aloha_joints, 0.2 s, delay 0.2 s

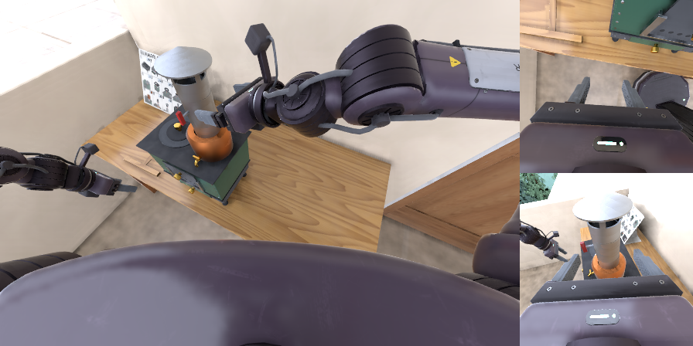R joints 106 39 -87 133 -41 -26 -53, 432 101 521, 55 73 -40, 80 -60 0, 100. L joints 108 111 -118 111 -62 -3 69, 364 485 220, 32 -12 -94, -34 -94 0, 60. Torso joints 728. Base. Camera 121 5 763, 50 2 -86, 4 -100 0
[1.880, 1.931, -2.060, 1.931, -1.089, -0.047, 1.196, 0.54, 1.858, 0.679, -1.517, 2.315, -0.710, -0.456, -0.923, 0.91, 0.728, 0.000, 0.000, 0.000]

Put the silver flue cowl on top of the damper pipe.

[1.880, 1.932, -2.059, 1.934, -1.090, -0.048, 1.197, 0.54, 1.860, 0.849, -1.524, 2.396, -0.674, -0.386, -0.983, 0.91, 0.729, 0.000, 0.000, 0.000]
